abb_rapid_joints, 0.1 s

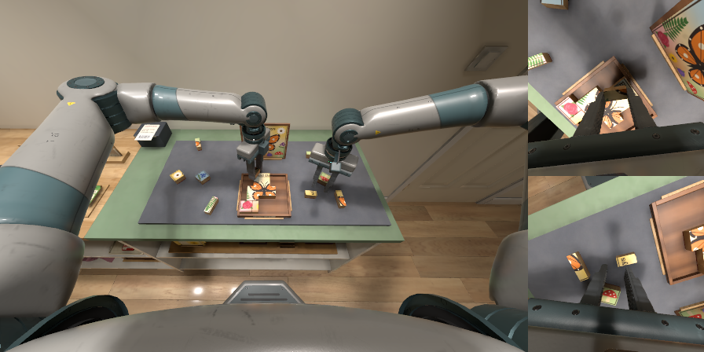R joints 102 43 -118 124 -94 69 -72, 495 -208 78, 0 0 -100, 48 88 0, 34. L joints 90 20 -98 105 87 -82 -35, 552 29 90, 0 1 -100, 87 -49 0, 42. Torso joints 690. Base. Head 0 52. Camera 131 -1 608, 61 0 -79, 0 -100 0
T_ROB_R: MoveAbsJ [102.3,43.0,-117.9,123.8,-93.8,68.7,-71.7], vmax, fine, tool0;
T_ROB_R: g_MoveTo 34.3;
T_ROB_L: MoveAbsJ [89.8,20.1,-98.3,104.8,87.2,-82.3,-34.5], vmax, fine, tool0;
T_ROB_L: g_MoveTo 42.2;
Set_torso [690.2];
Set_base [0.0,0.0,0.0];
Set_head [-0.2,52.0];

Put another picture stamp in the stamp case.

T_ROB_R: MoveAbsJ [103.0,50.4,-120.1,123.8,-94.8,68.9,-100.4], vmax, fine, tool0;
T_ROB_L: MoveAbsJ [88.2,12.0,-97.4,105.2,85.9,-83.1,-5.3], vmax, fine, tool0;
T_ROB_L: g_MoveTo 32.4;
Set_base [0.1,0.0,0.0];
